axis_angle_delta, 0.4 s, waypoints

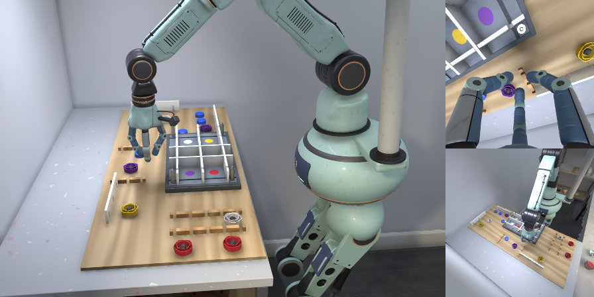R 536 59 106, 0 -2 -100, 86 51 -1, 25, tips 0 -20 147, 18 11 147, -18 10 147. Base. Camera 448 1194 685, -9 -89 -45, -99 11 0

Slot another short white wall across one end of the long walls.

position: 8.4 4.8 -0.8; rotation: -0.06 -0.03 -1.00 26.9; thumb: 0.0 0.0 0.1; index: 0.0 0.0 0.0; middle: 0.0 0.0 0.0
base: 0.0 0.0 0.0
